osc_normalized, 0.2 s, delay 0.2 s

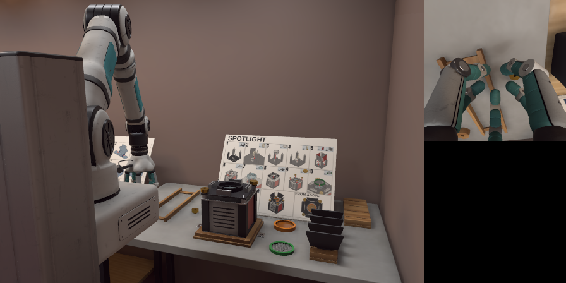R 575 210 875, 0 -1 -100, 91 41 0, 35, tips 0 -26 147, 25 -8 147, 15 21 146, -15 21 147, -24 -8 147. Base. Camera -399 -443 1262, 92 36 -17, 36 -93 -1

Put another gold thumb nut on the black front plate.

[0.055, 0.060, -0.040, -0.003, -0.001, 0.166, 0.55, 0.000, 0.000, 0.000, 0.000, 0.000, 0.000, 0.000, 0.000, 0.000, 0.000, 0.000, 0.000, 0.000, 0.000, 0.000, 0.000, 0.000, 0.000]
